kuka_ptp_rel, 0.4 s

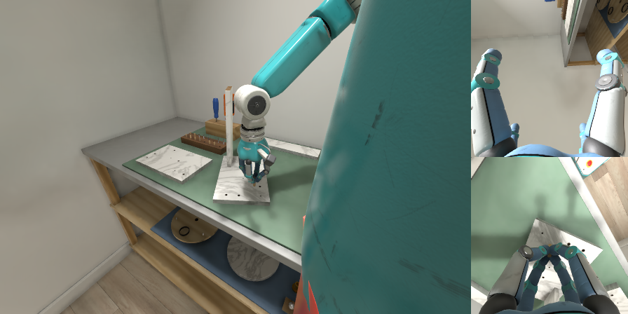R joints 55 87 -98 116 73 -51 40, 287 -457 94, -7 -5 -100, 99 11 -7, 2, tips 0 -8 123, 8 0 122, 0 8 123, -7 0 123. L joints 36 58 -81 99 68 35 32, 462 173 182, 64 -77 -1, -53 -43 -74, 126, tips 0 86 115, 86 0 115, 0 -86 115, -86 0 115. Torso joints 620. Base. Head -59 30. Camera 122 -78 399, 45 -74 -50, -86 -51 0

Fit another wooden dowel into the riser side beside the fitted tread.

R: PTP_REL {A1 3.88, A2 1.02, A3 -4.23, A4 -6.53, A5 4.80, A6 5.46, A7 -43.45}
R: GRIP(0.0)
L: PTP_REL {A1 0.10, A2 0.67, A3 0.46, A4 1.11, A5 0.62, A6 -0.62, A7 -0.43}
SET_torso({t1 -5.7})
